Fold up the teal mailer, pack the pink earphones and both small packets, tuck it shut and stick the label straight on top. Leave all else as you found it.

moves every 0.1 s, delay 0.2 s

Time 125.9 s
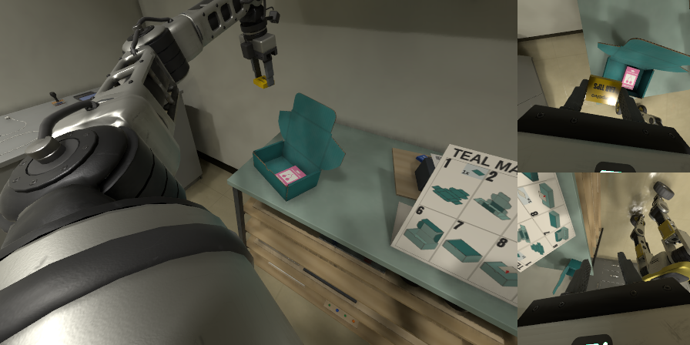C544 R609564245469588537465526410050e605547163 L507557414520597515557500418054e457525349 E555543

L504549479498502503500
L505549478498502503500
L505549479497502503500
L504549480497502503500
L504549484
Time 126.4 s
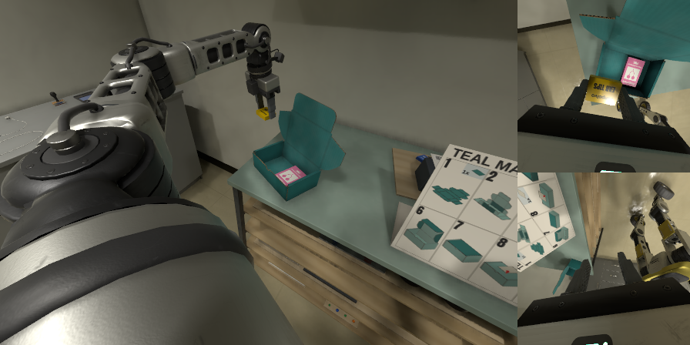C544 R609564245469588537465526410050e605547163 L509581404515598511555501416054e449531348 E555543

L505548489499501501500
L506546495
L507545500
L507544503e520511505
L506541504
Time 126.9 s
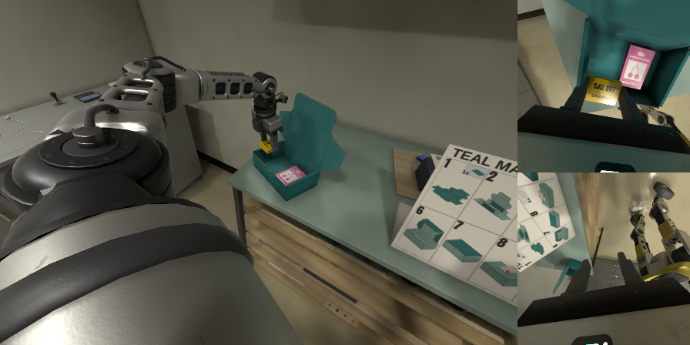C544 R609564245469588537465526410050e605547163 L512608397512599507553500415054e451537348 E555543

L505533504
L503526502
L503521502
L502518501500500500514
L501510501500500500508
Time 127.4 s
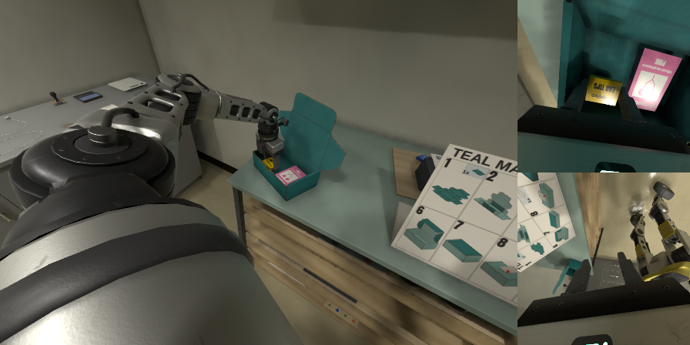C544 R609564245469588537465526410050e605547163 L515628398512599507553500415054e461544349 E555543

L500501500
L499487499
L498473499
L498458498
L497446497
